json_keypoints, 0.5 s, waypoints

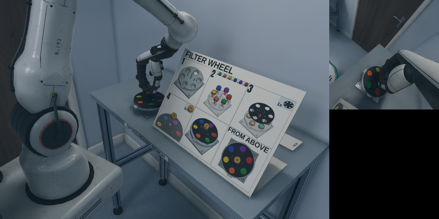R 531 48 950, -1 0 -100, 18 98 0, 14, tips 21 46 176, 34 83 178, 9 79 177, -15 61 79, -31 60 72. Base. Camera -191 -490 1408, 71 46 -53, 55 -84 0
{"arm": {"points": [533.1, 47.4, 1069.8, 528.4, 31.0, 949.8, 534.4, 64.3, 949.8], "thumb": [21.1, 45.9, 176.5], "index": [33.5, 83.3, 178.3], "middle": [9.0, 78.9, 176.6], "ring": [-14.6, 60.8, 79.3], "little": [-31.4, 59.7, 72.2]}, "base": [0.0, 0.0, 0.000]}

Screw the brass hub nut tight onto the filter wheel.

{"arm": {"points": [530.7, 44.8, 1068.7, 522.2, 38.5, 948.8, 536.9, 52.1, 948.7], "thumb": [23.9, 57.7, 173.4], "index": [31.5, 72.8, 174.8], "middle": [9.0, 77.6, 175.5], "ring": [-14.9, 61.2, 78.8], "little": [-30.6, 59.2, 72.5]}, "base": [0.0, -0.2, -0.001]}
